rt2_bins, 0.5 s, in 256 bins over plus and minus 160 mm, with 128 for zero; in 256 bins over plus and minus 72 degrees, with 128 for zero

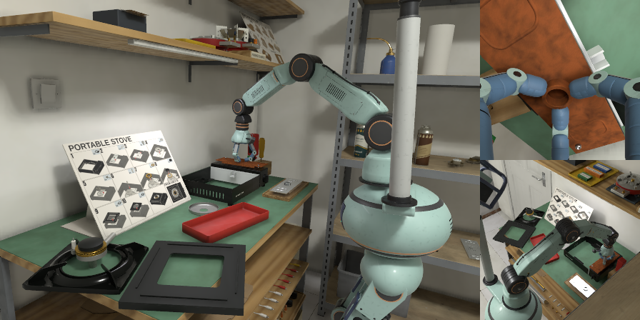R 597 -144 109, 0 -1 -100, 87 49 0, 24, tips 0 -23 132, 16 9 132, -16 10 132. Base. Camera -70 1167 443, 45 -87 -22, -89 -46 4

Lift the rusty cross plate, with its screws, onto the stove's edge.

0 128 126 121 128 128 128 209 128 120 131 138 133 134 118 133 133 128 128 128
